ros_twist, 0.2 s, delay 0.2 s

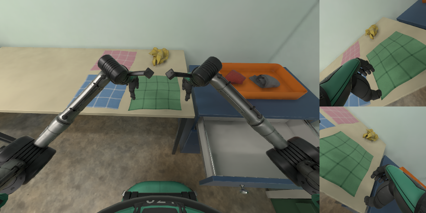R 523 -122 884, 0 0 -100, 100 -2 0, 55, tips 15 12 124, 21 82 125, 4 82 125, -13 83 122, -27 85 109. L 531 119 885, 0 0 -100, -100 2 0, 56, tips 15 -11 125, 21 -82 125, 4 -82 125, -12 -83 121, -28 -85 109. Base. Head 0 45. Camera 135 1 1284, 61 0 -79, 0 -100 0

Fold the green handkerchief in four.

right_twist: {linear: {x: 0.000, y: 0.000, z: 0.000}, angular: {x: 0.00, y: 0.00, z: 0.00}}
right_gripper: {position: 0.055}
right_thumb: {thumb_x: 0.000, thumb_y: 0.000, thumb_z: 0.000}
right_index: {index_x: 0.000, index_y: 0.000, index_z: 0.000}
right_middle: {middle_x: 0.000, middle_y: 0.000, middle_z: 0.000}
right_ring: {ring_x: 0.000, ring_y: 0.000, ring_z: 0.000}
right_little: {little_x: 0.000, little_y: 0.000, little_z: 0.000}
left_twist: {linear: {x: 0.000, y: 0.000, z: 0.000}, angular: {x: 0.00, y: 0.00, z: 0.00}}
left_gripper: {position: 0.056}
left_thumb: {thumb_x: 0.000, thumb_y: 0.000, thumb_z: 0.000}
left_index: {index_x: 0.000, index_y: 0.000, index_z: 0.000}
left_middle: {middle_x: 0.000, middle_y: 0.000, middle_z: 0.000}
left_ring: {ring_x: 0.000, ring_y: 0.000, ring_z: 0.000}
left_little: {little_x: 0.000, little_y: 0.000, little_z: 0.000}
cmd_vel: {linear: {x: 0.150, y: 0.043}, angular: {z: 0.00}}
head: {pan: 0.00, tilt: 0.00}
